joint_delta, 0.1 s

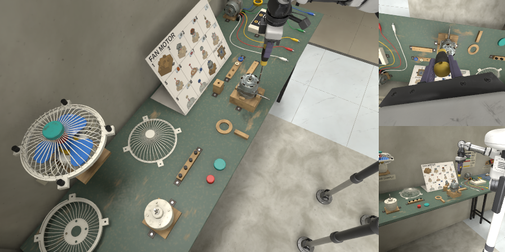R joints 62 105 -75 99 -73 102 -159, 719 -91 273, 0 0 -100, -33 94 -1, 31. Torso joints 631. Base. Camera 563 596 913, 31 -39 -87, -84 -53 -6

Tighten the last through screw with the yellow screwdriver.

R502504493501503492562490 B500500500
